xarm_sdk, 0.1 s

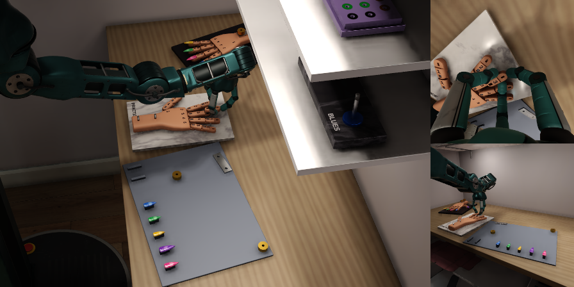R 588 196 43, -9 2 -100, 47 -88 -6, 19, tips 0 -17 152, 15 9 152, -16 9 152. Base. Camera 336 -1238 1389, 12 69 -72, 99 -16 0
arm.set_servo_cartesian([587.8, 196.1, 43.5, -176.3, 4.2, 28.3])
arm.set_gripper_position(108)
arm.move_thumb(0.0, -17.2, 151.8)
arm.move_index(15.1, 8.7, 151.8)
arm.move_middle(-15.8, 9.1, 151.6)
base.move(0.0, 0.0, 0.0)

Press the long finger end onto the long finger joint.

arm.set_servo_cartesian([586.7, 195.5, 42.4, -175.5, 3.6, 28.8])
arm.set_gripper_position(22)
arm.move_thumb(-1.0, -11.2, 149.0)
arm.move_index(13.0, 4.7, 150.6)
arm.move_middle(-9.9, 2.2, 147.8)
base.move(0.2, 0.0, 0.0)
